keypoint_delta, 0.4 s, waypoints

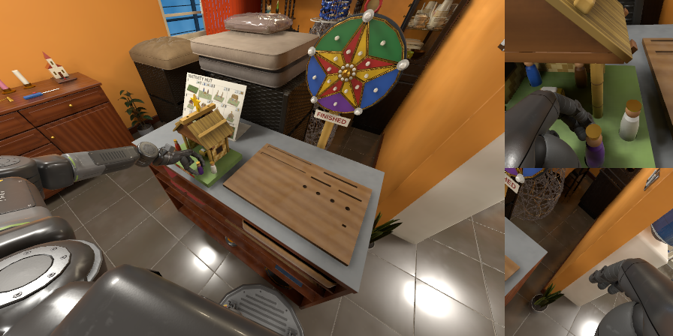R 504 147 145, 0 100 0, 50 0 87, 96, tips 15 -12 123, 21 106 124, 4 106 125, -13 107 122, -28 104 102. L -243 554 517, 53 84 -12, -23 1 -97, 38, tips 15 -20 124, 24 -73 125, 6 -73 125, -10 -40 62, -22 -40 56. Base. Head 20 46. Camera 609, 0 73 68, 100 0 0

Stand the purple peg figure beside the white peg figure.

R500500500499500500499500500 L498490501500499494502500503t499499500i500500500m500500500r500500503l500500503 B500500500 E500500
